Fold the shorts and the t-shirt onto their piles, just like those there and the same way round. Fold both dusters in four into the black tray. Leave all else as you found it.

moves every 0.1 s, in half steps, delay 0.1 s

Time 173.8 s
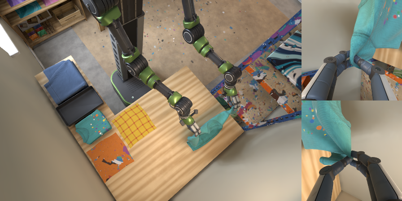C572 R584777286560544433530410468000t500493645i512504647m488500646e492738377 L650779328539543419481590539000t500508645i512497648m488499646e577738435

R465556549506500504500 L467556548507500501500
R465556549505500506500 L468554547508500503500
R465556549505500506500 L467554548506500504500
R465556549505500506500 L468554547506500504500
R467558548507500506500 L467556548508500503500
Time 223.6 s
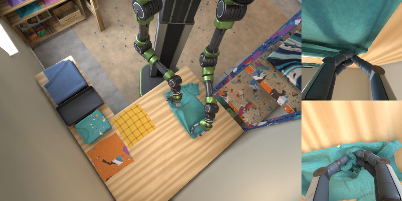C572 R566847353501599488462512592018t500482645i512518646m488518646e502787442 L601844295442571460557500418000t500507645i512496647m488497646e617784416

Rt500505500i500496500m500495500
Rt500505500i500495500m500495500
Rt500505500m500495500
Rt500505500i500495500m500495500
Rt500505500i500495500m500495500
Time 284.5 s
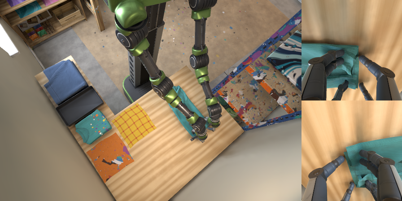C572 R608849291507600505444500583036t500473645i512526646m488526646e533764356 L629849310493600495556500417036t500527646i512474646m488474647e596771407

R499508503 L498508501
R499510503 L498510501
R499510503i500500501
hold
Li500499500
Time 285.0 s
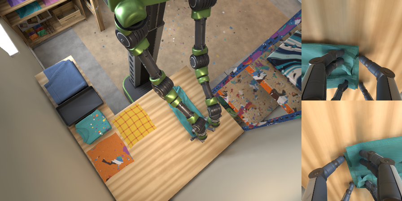C572 R608849291507600505444500583035t500473645i512525646m488526646e533764356 L629849310493600495556500417036t500527646i512474646m488474646e596770406

Ri500501501
hold
Ri500501502m500501501
hold
Ri500501502
L499508503500500500500i500499501
Ri500502501
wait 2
R497508503t500505500i500495501m500494500 L497508503t500495500i500504501m500504501
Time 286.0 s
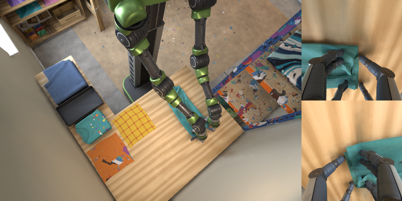C572 R608849291506600505444499583036t500473645i512526647m488526647e534763355 L629849310493600496556500417036t500527646i512474646m488474646e596770406

R496508506i500495500 L496508506m500505500
R495508509t500505500i500495500m500494500 L494508507t500495500i500505500
R495508509t500505500i500495500m500494500 L493510510t500495500i500505500m500506500
R494508507t500505500i500496500m500494499 L493510510t500495500i500505500
R494508507t500505500i500496500m500494499 L493508510t500495500i500505500m500505500
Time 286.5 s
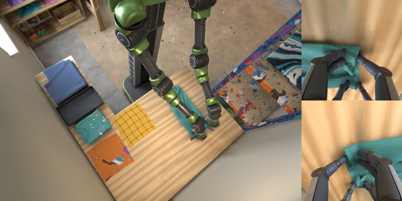C572 R608849292507600505444500583023t500479645i512521646m488519647e533765356 L629849311493600496556500417025t500521646i512479646m488479646e596771406

R495508509t500505500i500496501m500494500 L495508509t500495500i500504500m500505500
R495508509t500505500m500495500 L495508509t500495500i500504500m500505500
R495508509t500505500i500497501m500495500 L495510509t500495500i500504501
R493508508t500505500i500497501m500494500 L493510510t500495500m500504500
R493508510t500505500i500497501 L493510510t500494500i500503501m500504501
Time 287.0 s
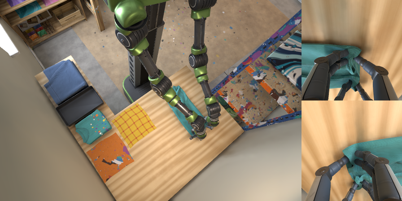C572 R607849293507600505444500583010t500486646i512515646m488513647e531766358 L628849312493600495556500417012t500514646i512485646m488485646e595772408

R493508510t500505500i500497501m500495500 L493510510t500494499i500504500m500504500
Rt500505500i500497501m500494500 L495508509t500493499i500504500m500504500
R495510504t500506500i500497501m500494500 Lt500498499i500504500m500505500
Rt500506500i500497501m500494500 L496510506
R497510503t500502499i500496500m500493499 Li500504501m500505500
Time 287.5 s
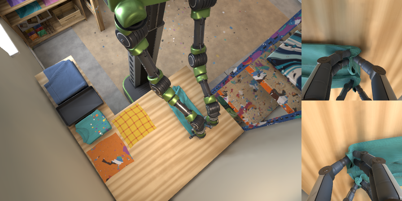C572 R606849294507600505444500583001t500491647i512510646m488508648e530768359 L627849313493600495556500417006t500512647i512489646m488489647e594773410

R497510503i500495500m500497498 Lm500505500
Rt500510496i500496499m500492497 L499510503i500504500m500506500
R498508501t500520491i500489495m500486493 Li500501499m500502499
Rt500528484i500483491m500479489 Lt500486494i500508496m500509496
Rt500528482i500481490m500477487 Lt500477488i500515493m500515492
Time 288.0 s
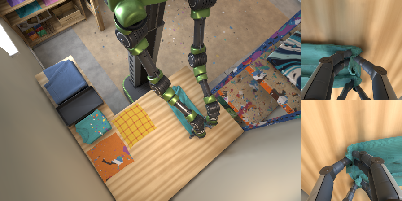C572 R606849295507600505444500583000t500493646i512508646m488506647e530768359 L627849314493600495556500417005t500514647i512491646m488492647e594773410

R498508501t500527484m500477488 Lt500471484i500520491m500520490
Rt500526484 Lt500473485i500520491
hold
Lt500475486
Li500520490
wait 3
R496500502499500498500 L498500505497500499500
R496492502497500497500 L498492505
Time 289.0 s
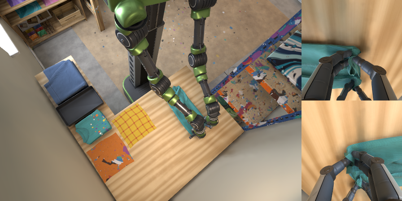C572 R606849295507600505444500583000t500495645i512507646m488505647e530768359 L627849313493600495556500417000t500510645i512492646m488493646e594773410

R495478504494500496500 L496478506495498498500
R494464505491502495500 L496466506494498496500
R493456508490502491500 L495458509489498494500
R490456511489502490500 L492456512488500492500
R489458514489502490500 L490456513486500493500
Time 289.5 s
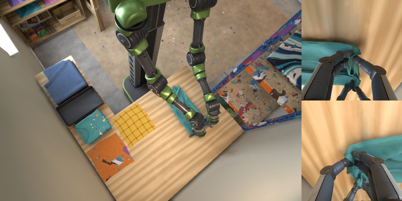C572 R606844295511599500445506583000t500495645i512507645m488505647e525772364 L627844314496599490556494418000t500510645i512492646m488493646e592776415

R488460516490502491500 L487458515486498493500
R486460517490502491500 L488462516489498494500
R485462520491500491500 L486464517489498494500
R486468517492500493500 L489468514491500495500
R489476514 L490476511492500497500
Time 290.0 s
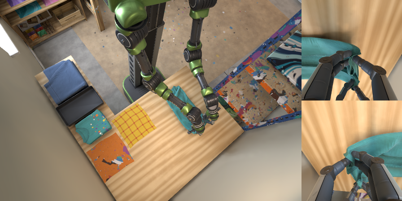C572 R603835298518598492446516583000t500495645i512507645m488505647e517778371 L624835317501598481557484419000t500510645i512492646m488494646e589780424

R493486510497500497500 L493486508
hold
hold
hold
hold
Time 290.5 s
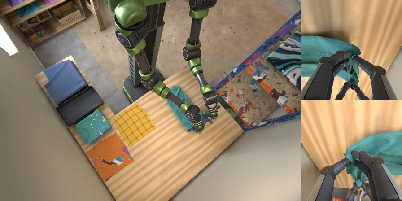C572 R602832300519598490447519582000t500495645i512507645m488505647e514780373 L623832318501598479556482420000t500510645i512492646m488494646e587782427

hold
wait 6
R494490507497500499500 L497492508497498497500
R490480513495502498500 L491480515496498495500
R483464525491502495500 L485466524493498494500
R478454534490502493500 L477456532490500493500
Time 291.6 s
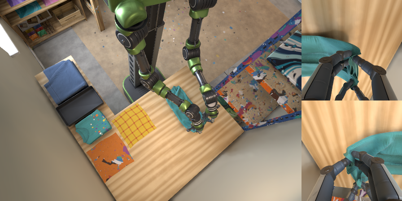C572 R601830301520597489447520582000t500496645i512507645m488505647e513780374 L623831319503597477557480420000t500510645i512492646m488494646e587782429

R472448541488502492500 L473450538488500492500
R471448544487502490500 L470452542487498490500
R468454547487502490500 L469456543487498490500
R467458548487502490500 L468462545487498490500
R464464551485502491500 L465468549487498490500
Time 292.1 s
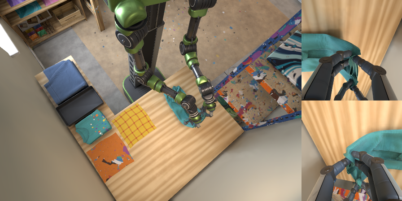C572 R596820309526595480450531581000t500496645i512507645m488505647e504784383 L618820327509595469556469423000t500510645i512492646m488494646e583785440

R461470555488502492500 L464474551487498490500
R458476558488502492500 L463480554487498490500
R459482560490500493500 L461484555488498492500
R459486560490500493500 L461488555490498493500
R459488560490500493500 L460490553490500493500
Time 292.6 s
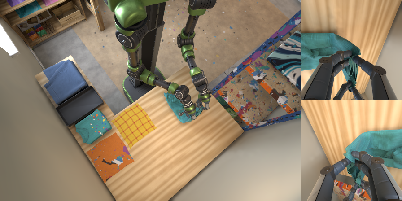C572 R588813320531591471453541578000t500496645i512507645m488505647e491787393 L610815337516591461555459427000t500509645i512492646m488494646e579787455

R457490561490502493500 L460492553490500493500
R457492561490502493500 L461494555490500493500
R457496561491502495500 L461498555491498495500
R457500561491500495500 L461500555491498495500
R457506561491500495500 L461506555491498495500
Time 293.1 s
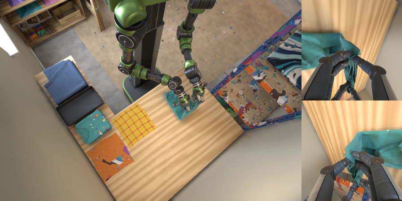C572 R579811332534587465455548576000t500496645i512507645m488505647e476786400 L602813348520587455553452430000t500509645i512492646m488494646e578786470

R457512561491500495500 L463510554491500495500
R457520561493502494500 L462518552493500494500
R459526560493502494500 L464522551493500494500
R460530557493502494500 L463528549493498494500
R461532555493500494500 L464532551493498494500
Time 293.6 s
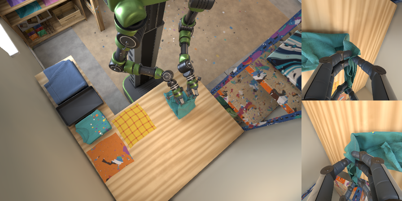C572 R571814345537584460458554573000t500496645i512507645m488505647e461783403 L595816359524583450551446434000t500509645i512492646m488494646e581783483

R463536554493500494500 L465536549493498494500
R463540554493500494500 L465536549491500495500
R465542553491500495500 L467538548491500495500t500478487
R464544551493502494500 L468540547492500497500i500515492
R465546549493502494500 L469544544492498497500
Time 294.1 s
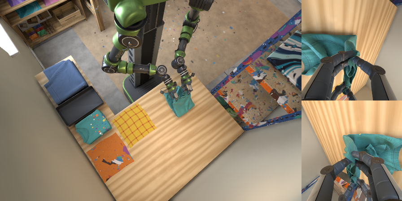C572 R563821356540579455461560570000t500496645i512507645m488505647e449779398 L587823369527579446550440437000t500507644i512496644m488494646e589779491

R468550545495502494500 L470546542492498497500
R469554543493500494500 L472550541492498497500
R473556538493500494500 L475550537492500497500
R478550530 L480546529494500496500
R484542523497500497500 L486538522495500498500
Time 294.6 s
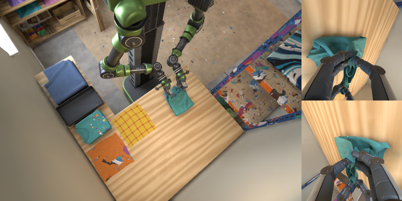C572 R557832365544575451464565567000t500496645i512507645m488505647e445777387 L581832378529575441549435442000t500507644i512496644m488494646e599777491

R490526513 L490524513
R496514506499500498500
hold
hold
hold
hold
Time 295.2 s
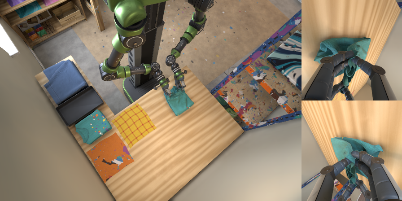C572 R555836367545574450465566566000t500496645i512507645m488505647e447777384 L580836380530574440548434443000t500507644i512496644m488494646e602778489

hold
L500502500
L500504500
hold
hold
L500502500
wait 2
R497506503 L497506503499500498500
R494512507497502499500 L497510508497500497500
R490518513497502497500 L492516512
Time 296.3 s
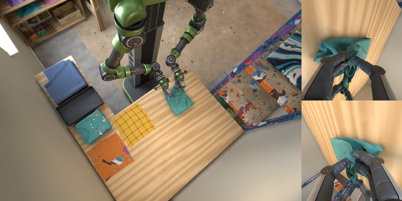C572 R555836367545574450465566566000t500496645i512507645m488505647e447777384 L580836380530574440548434443000t500507644i512496644m488494646e602778489

R488522518494502496500 L490520517494498496500
R487526519494500496500 L489524520494498496500
R487526519494500496500 L487524521494498496500
R488522516494500496500t500524485 L490522517494500496500
R490518513 L490516513
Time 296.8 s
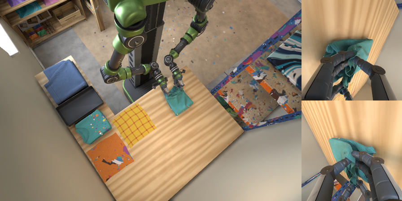C572 R553840370546571447467569564000t500496645i512507645m488505647e450778379 L578840383532571437547430446000t500507644i512496644m488494646e605778485

L495512509
hold
hold
R499502503
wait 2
Rt500521487i500485492m500481489 Lt500481489i500513494m500516492
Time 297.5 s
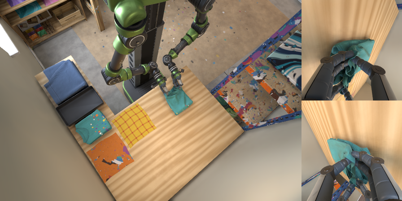C572 R552842372547570446468571563000t500496645i512507645m488505647e452778377 L577842385533569436546429447000t500507644i512496644m488494646e607778483

R498502501499500498500t500506495i500496497m500495495 Lt500494496i500501498m500504497
Rt500489500i500509500m500510499 Lt500509500i500488501m500490500
Rt500482501i500514501m500514499 Lt500515502i500483502m500486501
R500502500t500480502i500515502m500516500 Lt500517502i500482502m500485501
Rt500488502i500510502m500511501 Lt500511502i500489502m500490501
Rt500496501i500503501m500505501 Lt500504500i500496500m500496500
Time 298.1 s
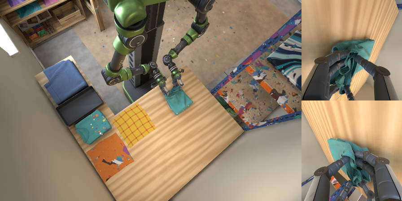C572 R552842372547569445468571563018t500481645i512518646m488516646e452778377 L577842385533569436546429447019t500519645i512482646m488482646e607778483

hold
Rt500501500 Lt500499500i500501500m500501500
Rm500499500
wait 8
R495502504504500505500 L496502506503500503500
R491500510510498509500 L492502512510500507500
R486500517516498512500 L486500522516502511500
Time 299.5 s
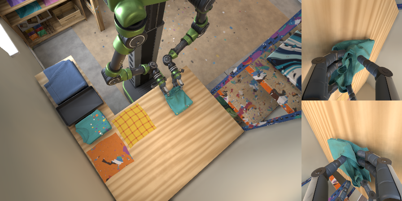C572 R552842372547569446468571563026t500477646i512521647m488521647e452778377 L577842385533570436546429447026t500522645i512479647m488479647e607778483

R482498523522496514500 L482500528522504514500
R480500529523496516500 L477500532523504516500
R479500531523496516500 L478500534523504516500
R479500531522498514500 L478500534522502514500
R480498529524498515500 L481498531522504514500
